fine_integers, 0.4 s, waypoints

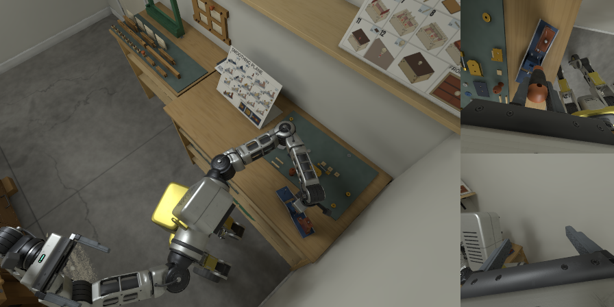R -39 -273 683, 97 6 -24, 8 -99 7, 110. L 398 225 192, -10 6 -99, -50 -86 -1, 31. Base. Camera 314 -164 1321, -23 41 -88, 93 37 -7
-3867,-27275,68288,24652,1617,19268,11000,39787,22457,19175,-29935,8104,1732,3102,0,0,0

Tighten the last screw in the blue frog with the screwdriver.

-3879,-27282,68277,24650,1618,19266,11000,39752,22286,19222,-30860,-6241,1819,45,0,-1,-3
